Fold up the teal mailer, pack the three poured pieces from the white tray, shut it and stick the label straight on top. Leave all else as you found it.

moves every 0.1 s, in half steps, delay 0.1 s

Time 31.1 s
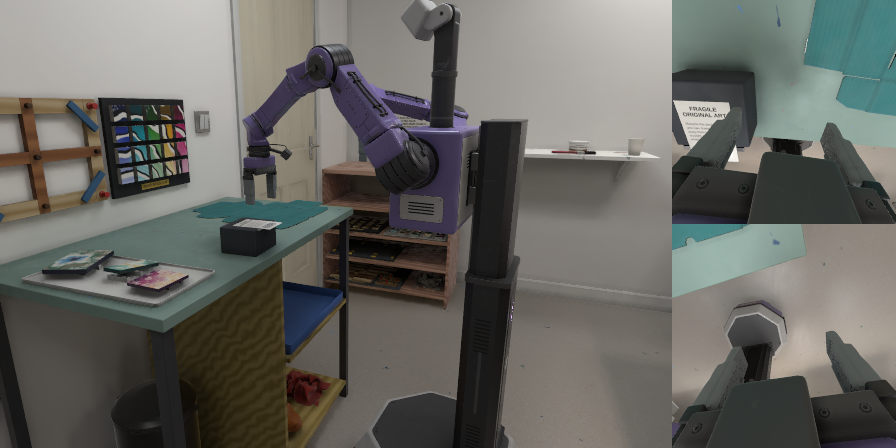C516 R531553649500600500547500589094e611517668 L445575571500600500547500588094e498484516

hold
R500494500 L500494500
R500480500e500482500 L500480500e500482500
R500464500e500464500 L500464500e500464500
R500454498e500452500 L500454500e500452500
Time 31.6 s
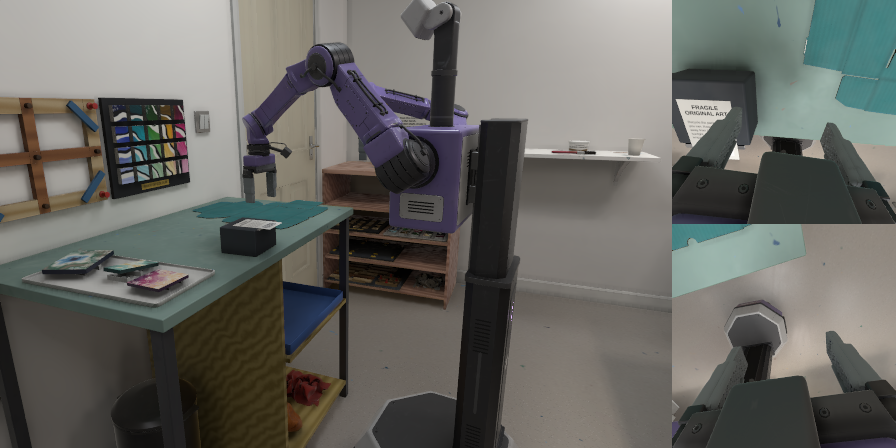C516 R531551649500600500547500589094e611517668 L445572571500600500547500588094e498483516

R500460498e500458500 L500460498e498456502
R500474498e500472500 L500474498e500472500
R500490500 L500490500e500488500
hold
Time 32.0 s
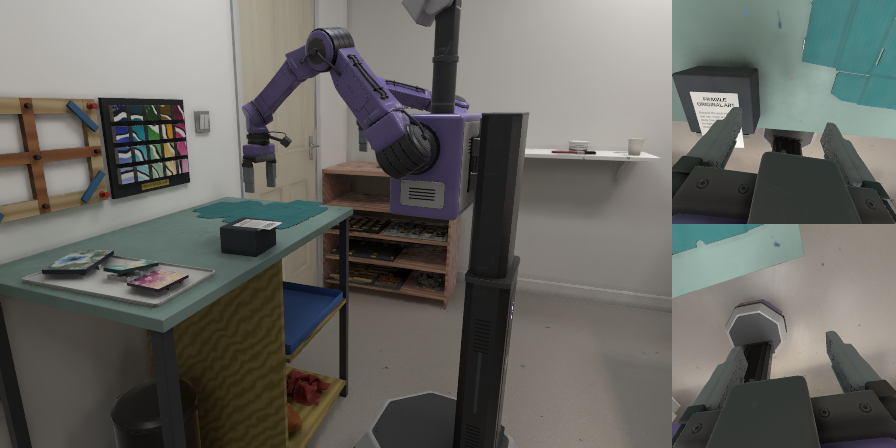C516 R531544649500600500547500589094e611509668 L445566570500600500547500588094e498475516

hold
hold
hold
B505500499
B516500498
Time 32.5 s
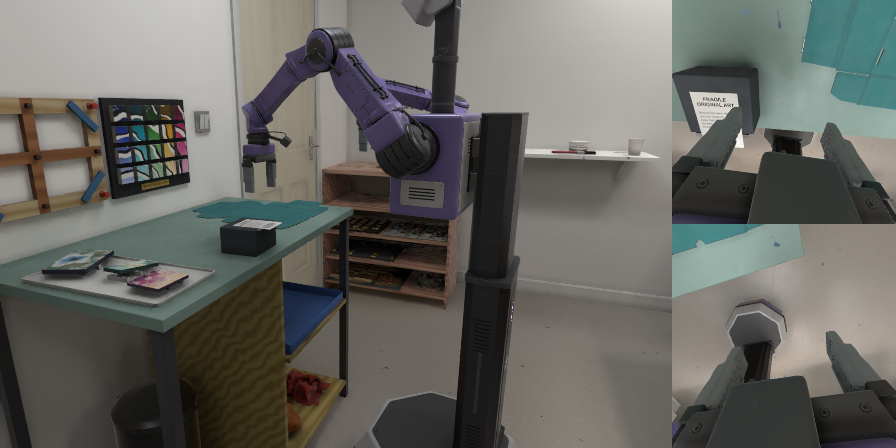C516 R531544649500600500547500589094e611508668 L445566571500600500547500588094e498475516

B531500496
B545500494
B555500493
B558500493
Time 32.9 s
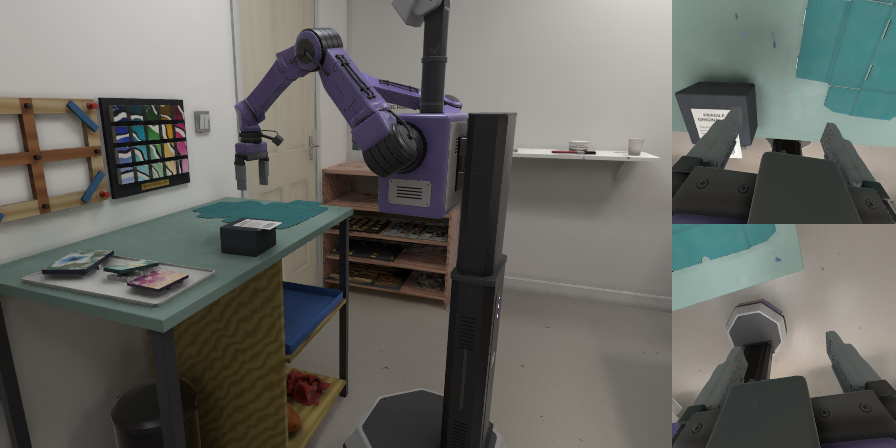C516 R523544654499600500547500588094e602509673 L436565577499600500547500588094e487475522

B556500493
B550500493
B539500494
B524500496
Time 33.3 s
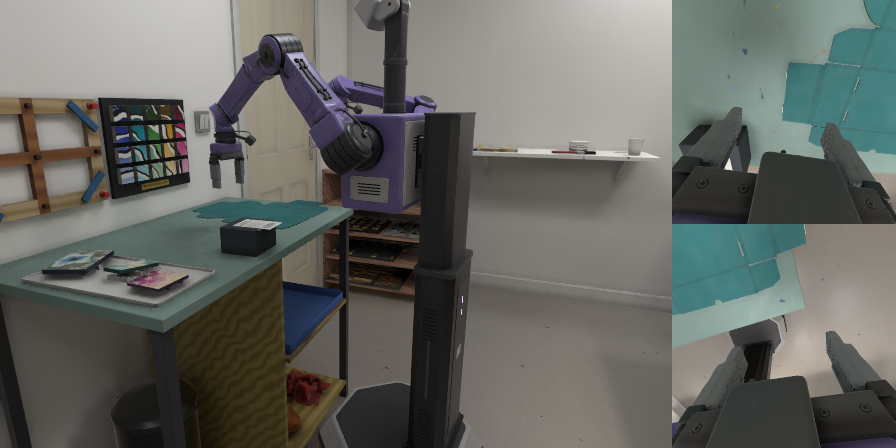C516 R503544668500600500549500587094e583508684 L414566592500600500549500587094e466475535

hold
hold
hold
hold
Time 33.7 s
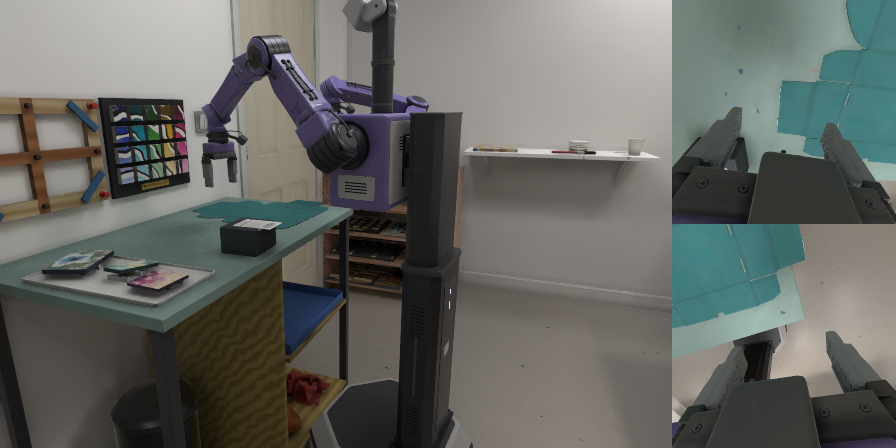C516 R499544671500600500550500587094e579508687 L409566596500600500550500587094e460475539

hold
hold
hold
hold
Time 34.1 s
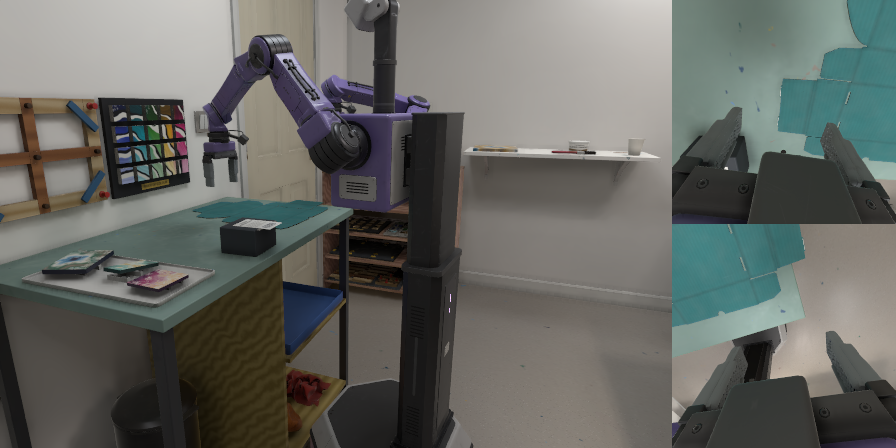C516 R499544671500600500550500587094e579508687 L410566596500600500550500587094e461475539

hold
hold
hold
R463526520500498500500 L495514513500498500500
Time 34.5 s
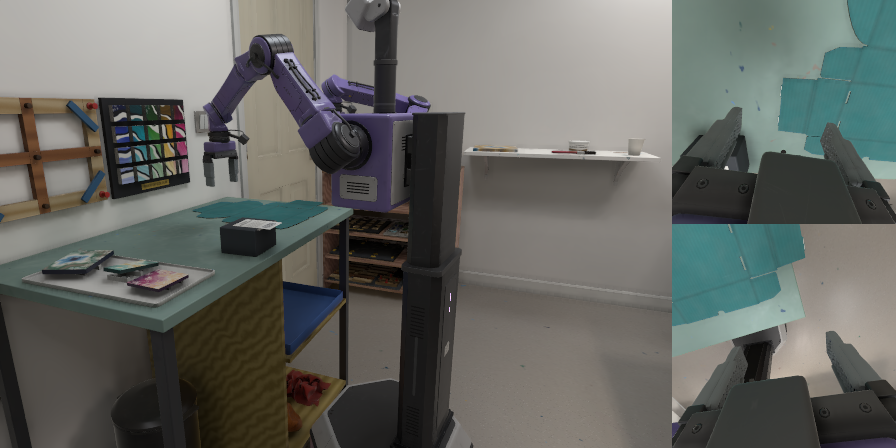C516 R499544670500600500550500587094e579508687 L410566595500600500550500587094e461475539

R430552539500496500460 L492524525500496500460
R404572554500496500460 L489534532500496500460
R399576559500496500460 L484538535500496500460
R399576559502496500460e412502507 L484538533500496500460
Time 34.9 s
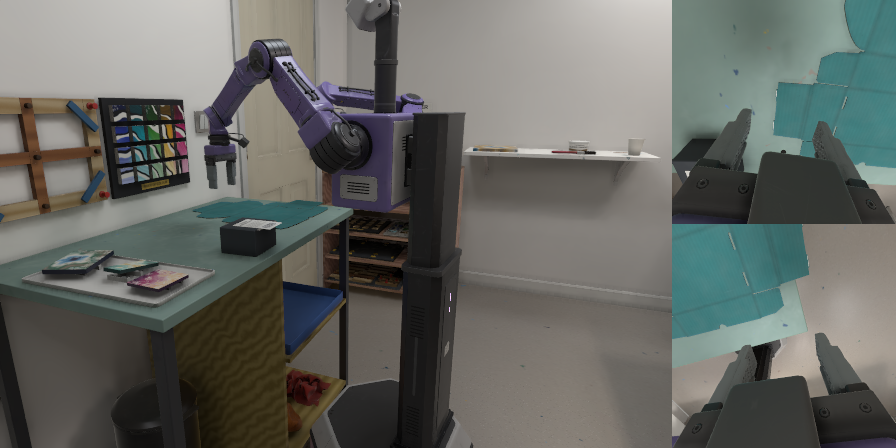C516 R489552676500600500548500588056e571506688 L409569599500600500548500588058e459478543

R401574556502496502460e409512504 L489534532500496500460
R401574556502496502479e406518499 L489532532500496500480
R401574556502496502500e403524495 L489534532500496500500
R399574557502496502500 L486534534500496500500
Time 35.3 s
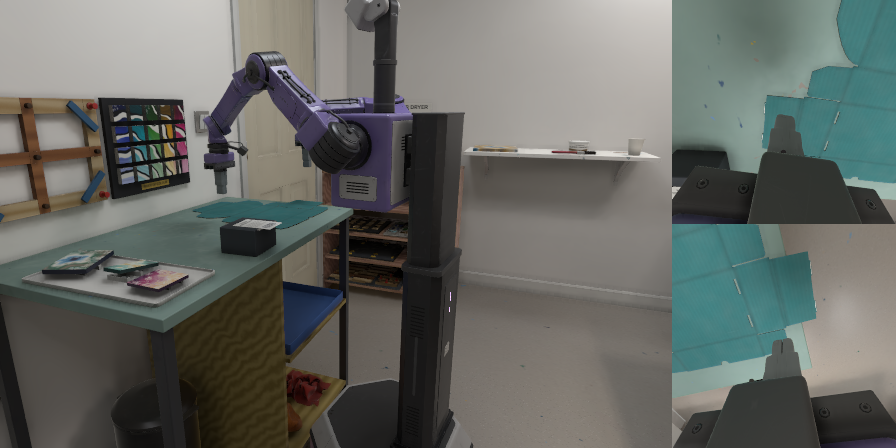C516 R470566687501600499546500589000e554507688 L406576605500600500546500589000e456485549

R399574557502496502500 L486536534502496500500
R399572557502494502500 L489534532502496500500
R406568553 L489532530502496500500
R437546535 L493522521
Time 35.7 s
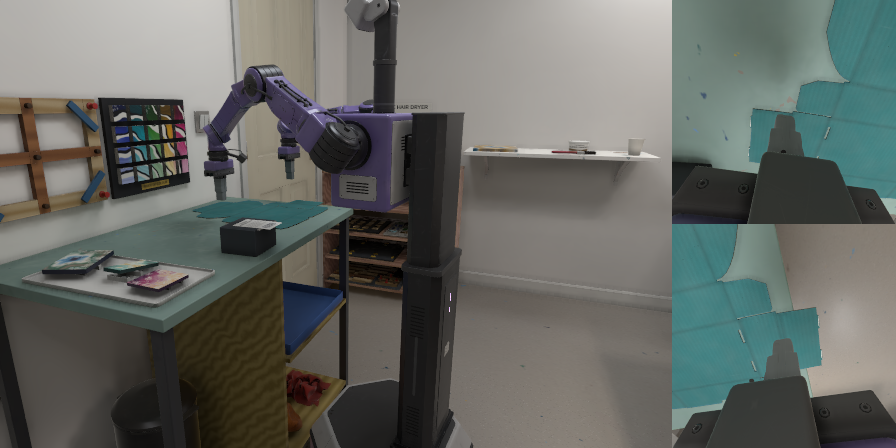C516 R452579698501600499543500590000e533513685 L404583612500600500543500590000e453492554

R470522516 L498510510500498500500
hold
hold
R502498498
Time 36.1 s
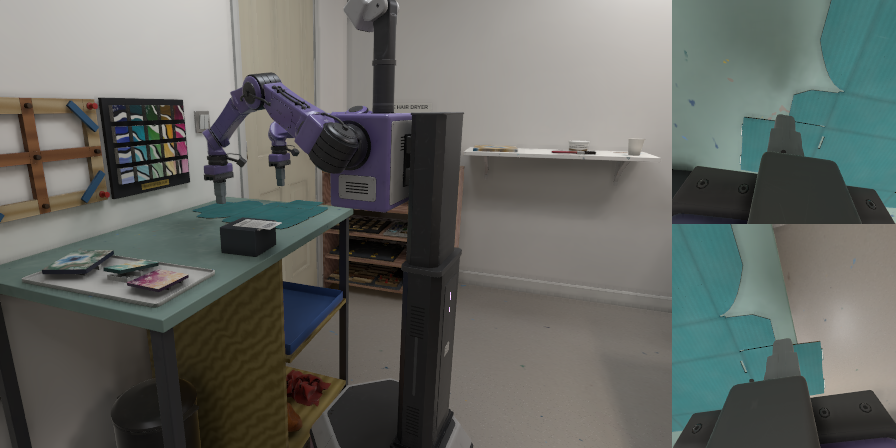C516 R443586702501600500542500591000e523518681 L403586614500600500542500591000e452496556

hold
hold
hold
R492536472e496516499 L503536497
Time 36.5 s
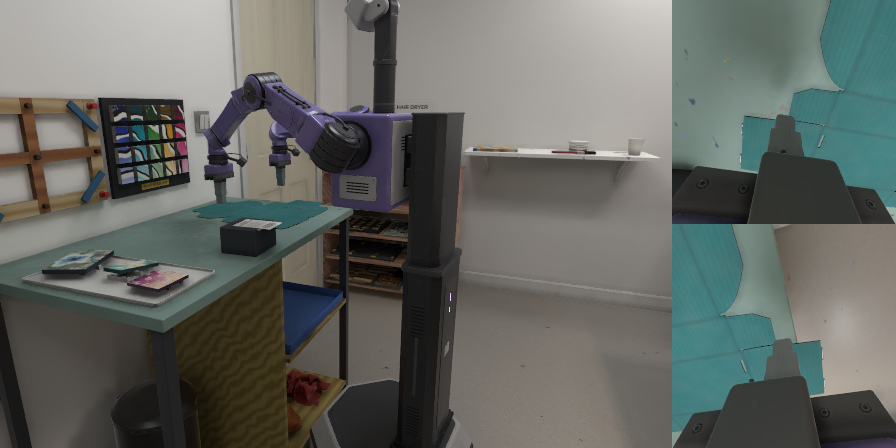C516 R444586702500600500542500591000e524518681 L403586614500600500542500591000e453496556

R485572447500498500500e488532497 L508572494
R484590445 L508584494
R488578464 L503564497
R494558482 L502542498
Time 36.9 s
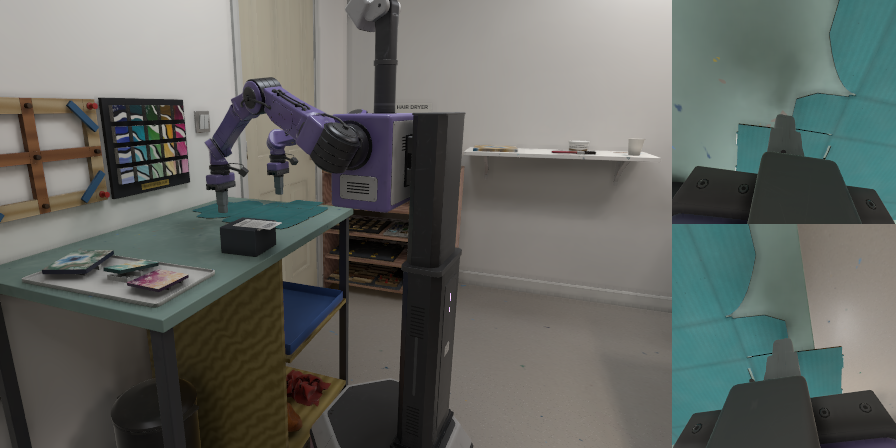C516 R442596695501600500542500591000e522522680 L404595614501600500542500591000e451500558

R500538492500500502500 L504530499
R502518498 L502524498
R502516498 L500524500
L498518502
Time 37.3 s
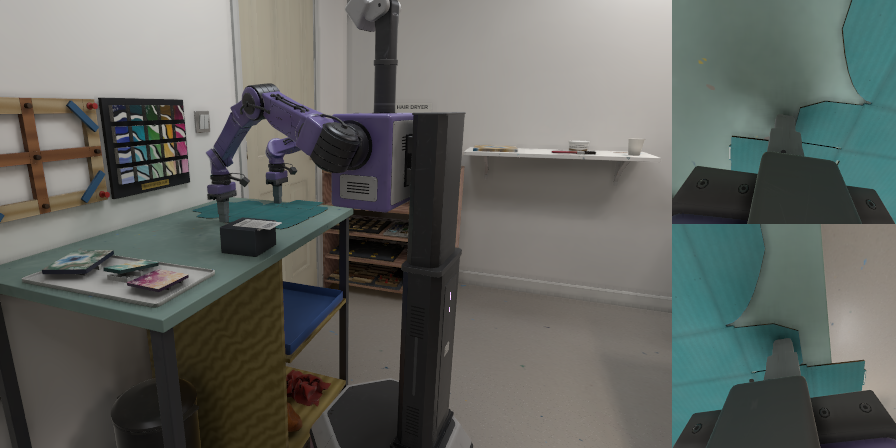C516 R441603693499600500542500591000e520525680 L405602613500600500542500591000e450503559

L499510504
L503510513
L507510522
hold
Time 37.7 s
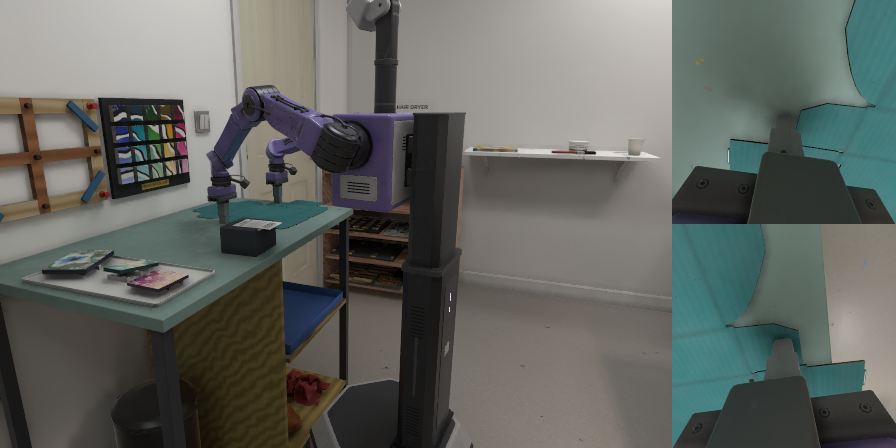C516 R441603693499600501542500591000e520525680 L405603613500600500542500591000e450504559

R500516500 L506510518
hold
hold
L503498513
L505486515
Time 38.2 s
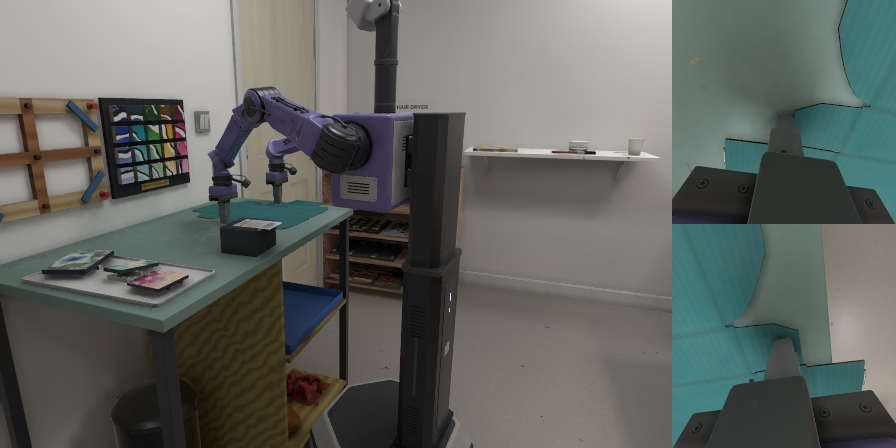C516 R441603693500600501542499591000e520525680 L405603614499600499542501591000e451505560

L506470520
L511456525
L516448538
L523444554505500497500
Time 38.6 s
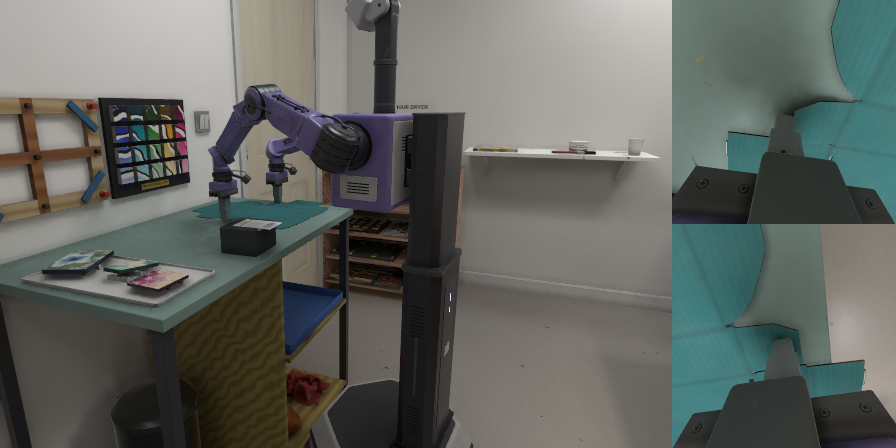C516 R441603693500600501542499591000e520525680 L405599615500600499542501591000e452503560

L533456579514500493500
L543478600525500487500
L547516609534500485500
R502514502 L541538599536500484500
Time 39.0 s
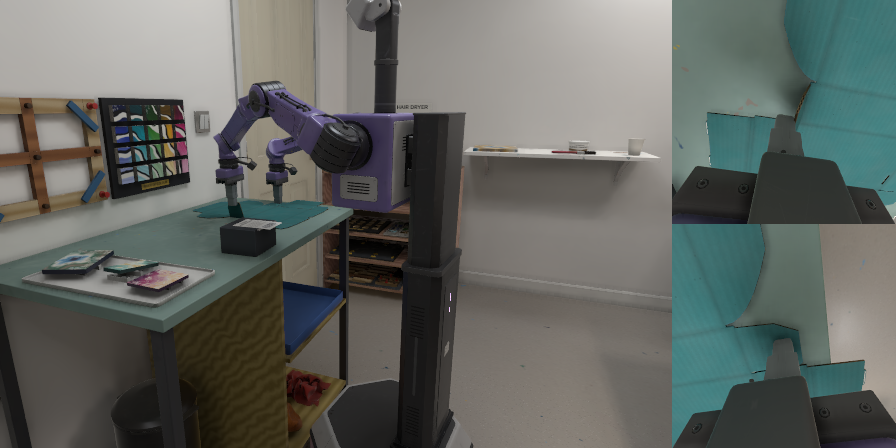C516 R441603693500600501542499591000e520525680 L411590627503600506542494591000e454502562

R507502514 L530560568527500488500
R512490527 L512564536
R519492545 L503552513
R522498548 L501534504502500500500
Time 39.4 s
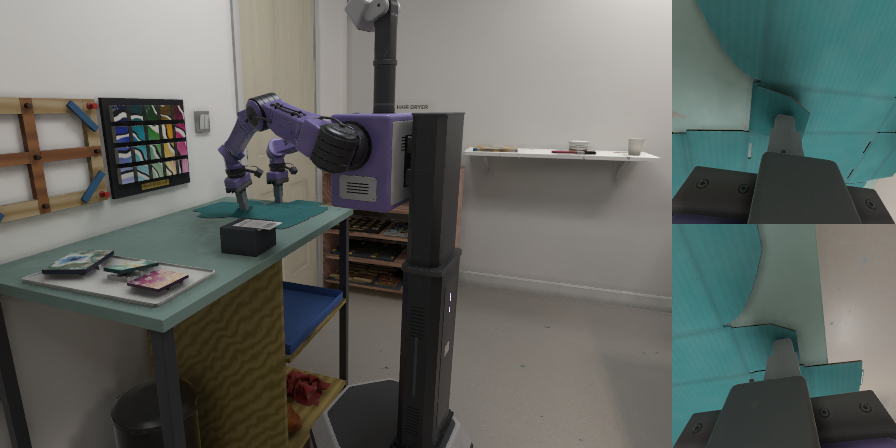C516 R442602695500600500542500591000e521524680 L417599641511597522541475588000e452511564

R517508533
R507512514
R496510499
R492506492
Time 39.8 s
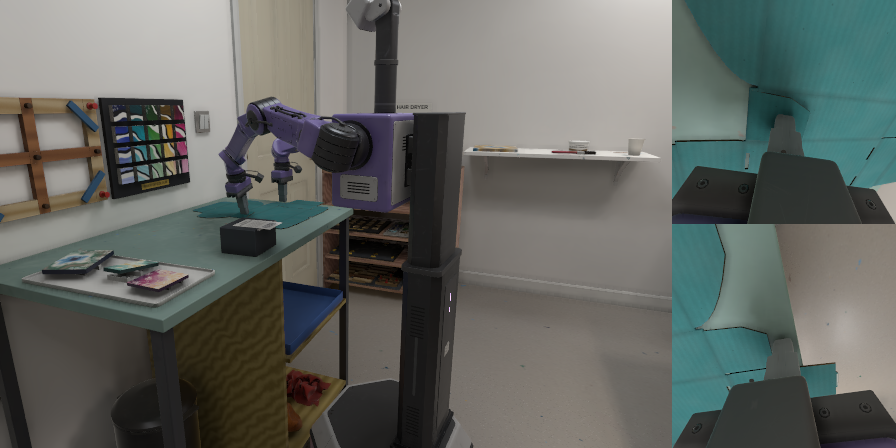C516 R445603701500600500542500591000e523525682 L417601641510597524541474588000e452512564

R489506485
R489506483
R492506488
hold
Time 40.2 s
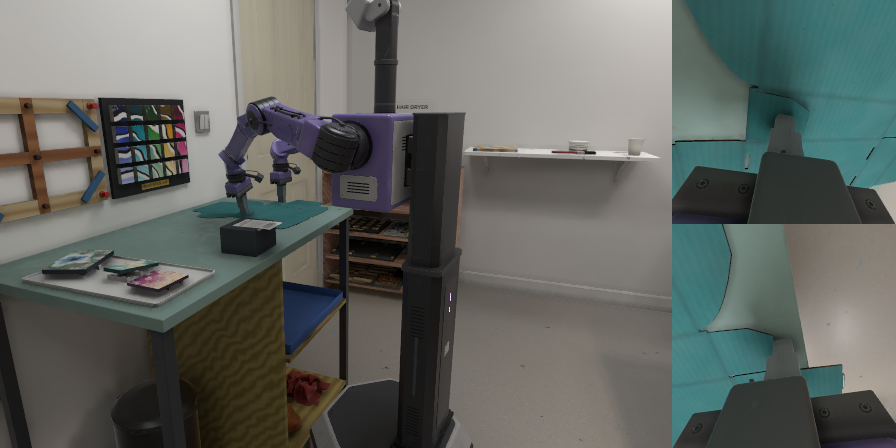C516 R444603699500600501542499591000e522525681 L417601641510597524541474588000e452512564

R494496490e500504502 L502514500
R492486488e502500502
R491470486
R488458479
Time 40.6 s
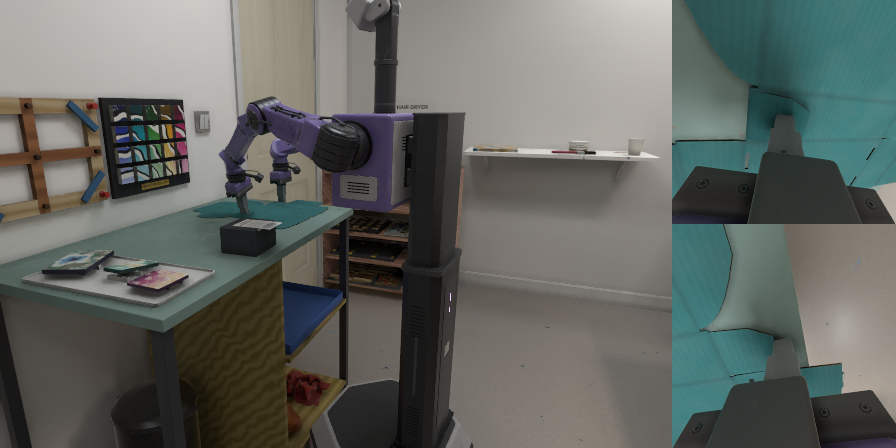C516 R444602699500600501542499591000e523525681 L417601641510597523541475588000e452512564

R481448465
R473446449496500501500
R462456424484500507500
R452478403473498512500e491500494
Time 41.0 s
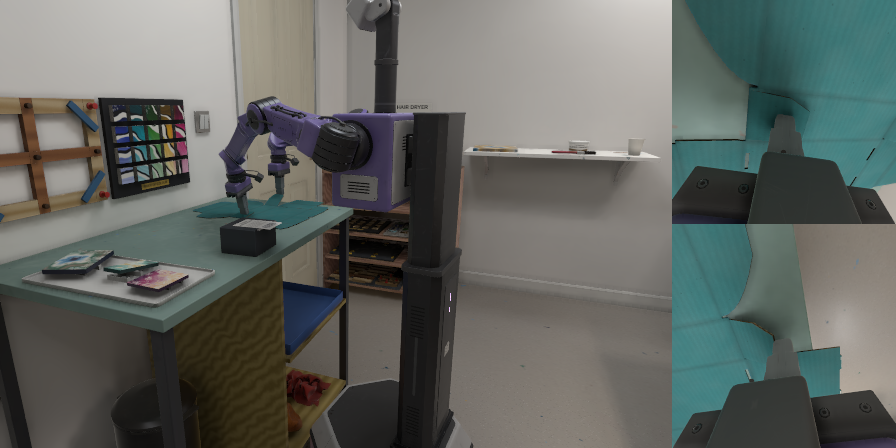C516 R442592695500600501542499591000e522520680 L417601641510597523541475588000e452512564

R450516394466498515500e490526498
R454540406464500516500 L502510500
R469560436473500512500 L500482498
R483564467 L497452493498500500500
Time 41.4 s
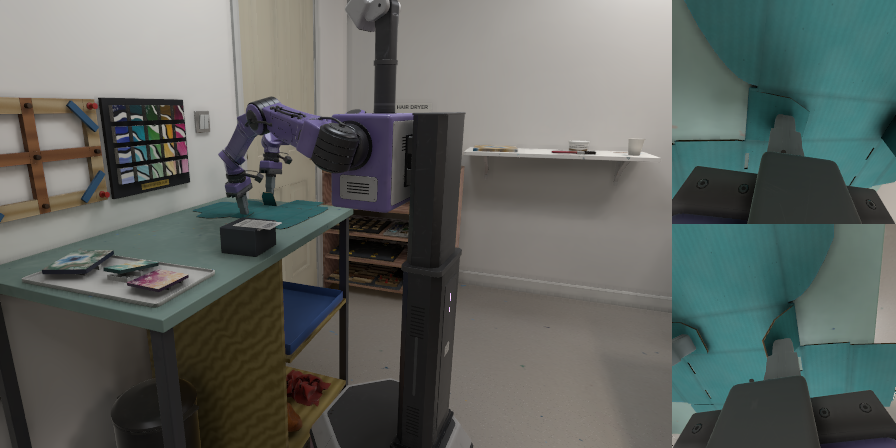C516 R434592677492598483541519589000e520522679 L417601641510597524541474588000e452512564

R494552488 L492432480493500503500
R499534496 L490432463487500505500
R502518498 L495444450484500507500
R502512500 L501454443484500507500
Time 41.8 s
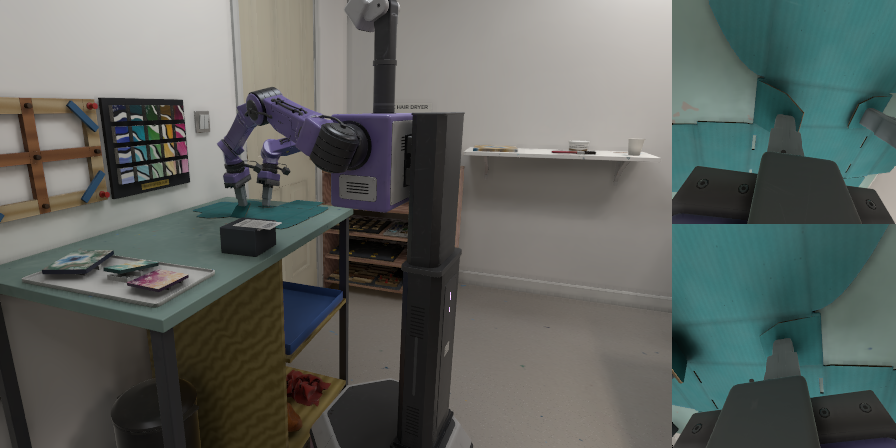C516 R431601673489597477540526588000e518527679 L416591638509598520541478589000e453505562

R503484503 L516470440487500505500
R508450508501500496500e511480507 L528482439489500504500
R521422527510500494500 L542494440
R537414543518500492500 L551498440493500503500
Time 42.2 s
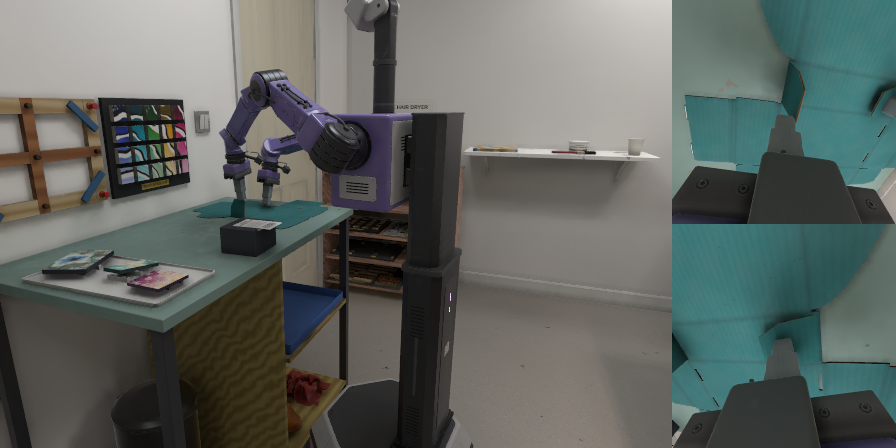C516 R432598673490597477540525588000e519525679 L418585627505599511542488590000e457492558

R566434546521500490500 L554502441493500503500
R589456534516500491500 L552504442493500503500
R606482520512500494500e593476541 L552506444494500501500
R613498509509500496500 L552506444494500501500
